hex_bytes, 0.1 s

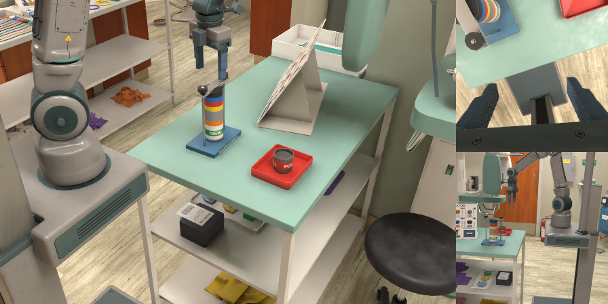R -43 494 1092, 0 100 0, 67 0 -74, 80. Base. Camera 820, 0 57 82, 100 0 0

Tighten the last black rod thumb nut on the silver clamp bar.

done
